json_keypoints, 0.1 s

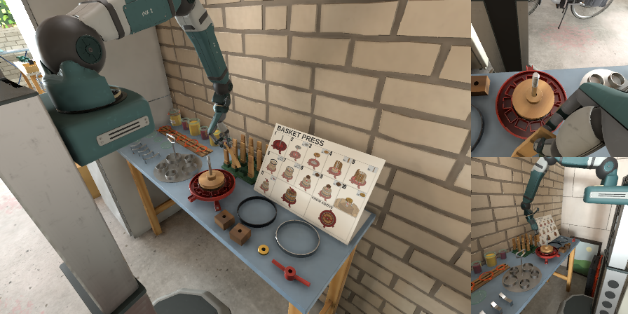R 501 39 1020, 8 -54 -84, -65 62 -45, 0, tips 15 35 124, 16 56 126, 7 44 72. Base. Camera -139 -568 1535, 63 55 -55, 62 -78 -7
{"arm": {"points": [492.0, 103.7, 1121.2, 507.7, 33.2, 1024.8, 494.8, 45.6, 1015.8], "thumb": [15.2, 35.4, 123.9], "index": [16.0, 56.1, 125.6], "middle": [6.5, 43.9, 71.8]}, "base": [0.0, 0.0, 0.000]}

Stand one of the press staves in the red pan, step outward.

{"arm": {"points": [486.1, 92.2, 1127.3, 503.2, 36.6, 1021.9, 486.1, 45.4, 1016.4], "thumb": [15.3, 36.9, 123.5], "index": [16.1, 54.9, 124.6], "middle": [6.5, 43.9, 71.7]}}
